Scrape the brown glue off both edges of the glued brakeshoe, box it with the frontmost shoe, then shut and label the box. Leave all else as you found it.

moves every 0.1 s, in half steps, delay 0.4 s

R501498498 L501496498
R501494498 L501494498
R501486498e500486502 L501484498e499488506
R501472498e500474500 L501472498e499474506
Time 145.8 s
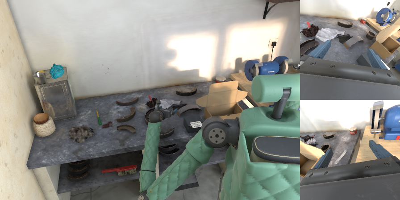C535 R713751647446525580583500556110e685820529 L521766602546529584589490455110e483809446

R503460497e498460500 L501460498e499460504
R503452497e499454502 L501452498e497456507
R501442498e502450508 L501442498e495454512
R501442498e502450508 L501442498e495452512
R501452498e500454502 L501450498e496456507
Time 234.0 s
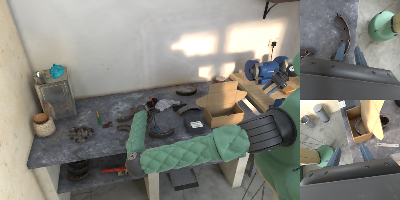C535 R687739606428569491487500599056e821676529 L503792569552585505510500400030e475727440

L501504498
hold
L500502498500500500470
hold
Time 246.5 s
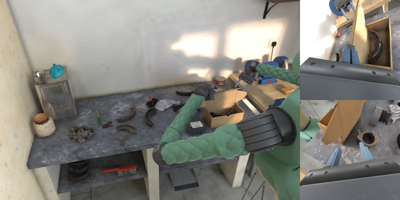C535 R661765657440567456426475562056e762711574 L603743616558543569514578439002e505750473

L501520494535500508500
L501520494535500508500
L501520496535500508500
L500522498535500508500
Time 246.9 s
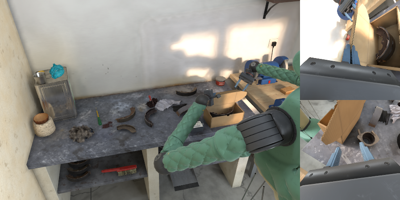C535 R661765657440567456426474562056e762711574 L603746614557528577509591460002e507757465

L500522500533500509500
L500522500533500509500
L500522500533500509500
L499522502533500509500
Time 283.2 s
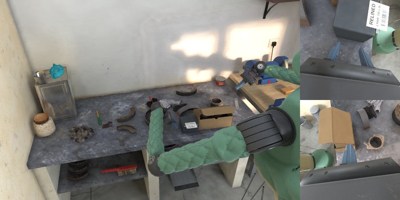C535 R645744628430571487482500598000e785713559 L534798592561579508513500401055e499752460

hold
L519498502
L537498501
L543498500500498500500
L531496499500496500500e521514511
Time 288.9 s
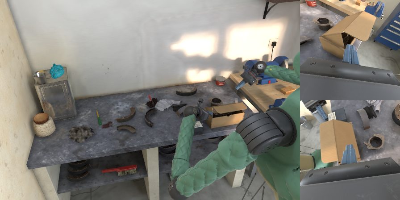C535 R645744628430570487482500598000e784713559 L594767587576542549554500416000e524778441

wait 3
L514504509
L534512521e533510533
L546514528e542514539
L544512529
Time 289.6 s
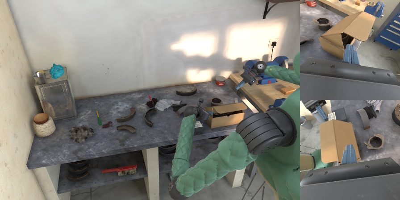C535 R645744627430571487482500598000e784713559 L594767587576542549554500416000e524778441

L535504525
L523492519
L510480516
L499470515
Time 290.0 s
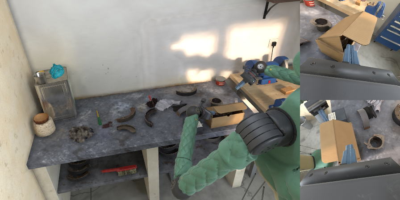C535 R645744627430571487482500598000e784713559 L600769591577542549554500416000e529780445

L494466516
L494468518
L494470520500498500500
L492470520
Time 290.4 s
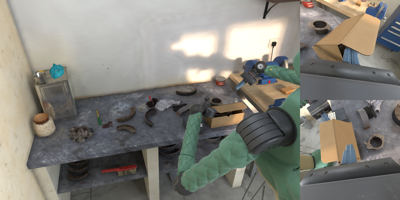C535 R645744627430570487482500598000e784713559 L606769596577542549554499416000e532780451

L482470510
R497498497 L470470497
R482506494500496500500 L460472481
R469514489500490500500 L456468471e479492489
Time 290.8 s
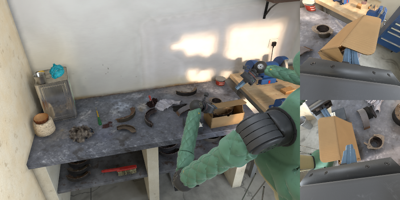C535 R645744627430571487482500598000e784713559 L605764599576542549554499416000e531778456

R460518487500488500500 L459452473
R458520489500488500500 L473432482
R459520491500488500500 L504420493500494502500
R461520491500488500500 L537422501499486502500e514492542
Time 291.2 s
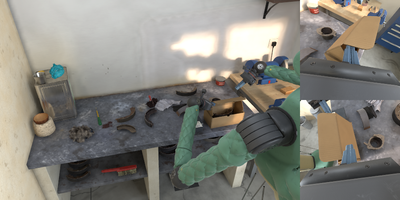C535 R644745628430570487481500598000e783714559 L601758601576543549555500416000e527775457

R463520490502488500500 L570450508497474503500e545510543
R460520487502488500500 L590478514495466505500e569524539
R462518488500488500500 L596496514495464505500e587532537
R465514490500490500500 L593498513495466505500e598532538
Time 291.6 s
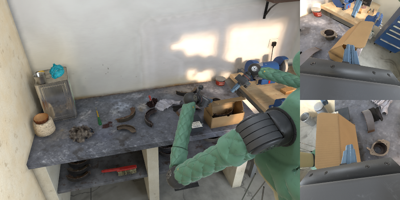C535 R635750625432570480472500596000e776718563 L595745597575543551556500417000e523772457

R478508493 L572506508495472505500
L550512504497480503500
L523508501499490502500
hold
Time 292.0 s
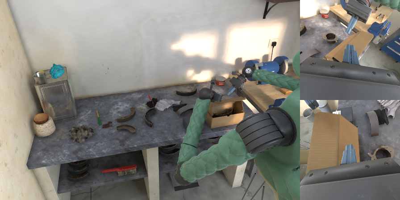C535 R627755624434570474464500593000e768722566 L612739600561547564572499431000e535777464

hold
L497498497
hold
hold
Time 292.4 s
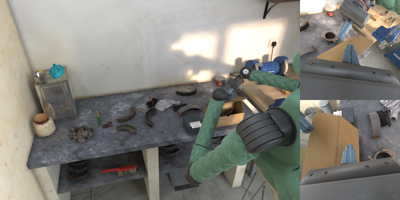C535 R625756623434570473461500592000e765723567 L623741602550550571582499442000e548781467

hold
R501496498
hold
hold
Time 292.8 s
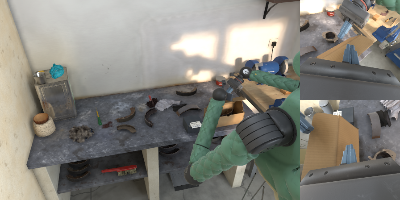C535 R625756623434570473461500592000e765723567 L623741602550550571582500442000e548781467

hold
R499504488500498500500 L502522483
R501508479 L507546470500498500500
R504512474500498500500 L511554467
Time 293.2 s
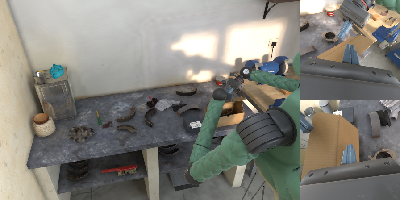C535 R625756623434570473462500592000e765723567 L623741602550550571582500442000e548781467

R505508476 L510542473
R504508481 L511536479
R501508485500502500500 L514534480
R501506487500504500500 L514536482
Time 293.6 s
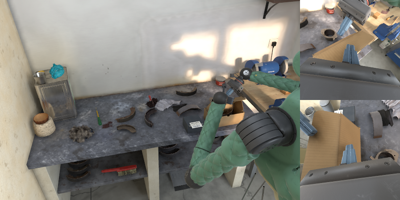C535 R625758622435570472461500592000e766724566 L623746599549551571582500443000e548783463

R501504487 L513536485
R500500490500502500500 L509536494
R499498494500502500500 L504536501
R499498496502504500500 L498536509
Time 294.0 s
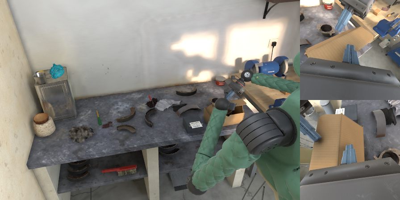C535 R626760618434570473461500592000e768724564 L627756594549550571582500443000e550786455

R499500496502504500500 L495534514
R501500494500506500500 L494532516
R501500494500506500500 L494530516
R501502494500508500500 L494528516
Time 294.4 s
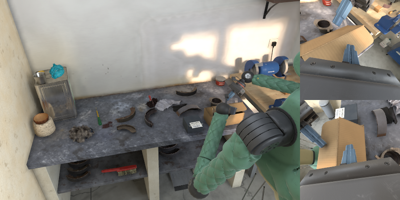C535 R626761616434570474463500593000e769725563 L628764594549550571582500443000e551788451

R500502492500508500500 L491528514
R502504489500510500500 L490528509
R501504487500512500500 L489526505
R501508487500514500500 L490522500
